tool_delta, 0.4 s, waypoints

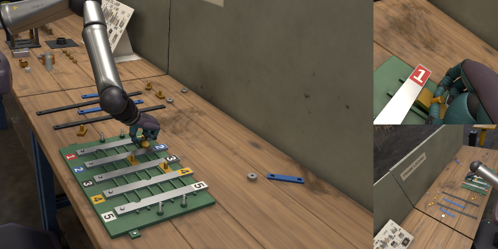R -107 667 1187, -3 98 18, 79 -8 60, 2, tips 18 34 106, 18 57 108, 6 45 63, -10 42 56, -22 42 51. Base. Camera 702, 2 45 89, 100 -5 0

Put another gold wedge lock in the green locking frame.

R498499506501492499498t501504498i501495497m500500500r500500500l501499501 B500500500
